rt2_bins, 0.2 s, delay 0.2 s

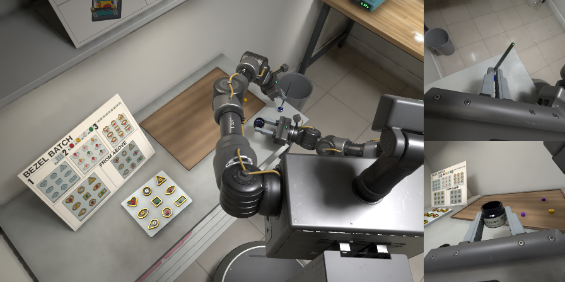R 540 137 88, 26 97 0, 97 -26 0, 42. L 686 34 100, 11 -63 -77, -98 -17 0, 5. Base. Camera -264 350 1267, 52 -2 -86, 4 -100 4

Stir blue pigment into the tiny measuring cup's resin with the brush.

0 128 128 128 128 128 128 179 131 123 128 128 128 128 255 128 128 128
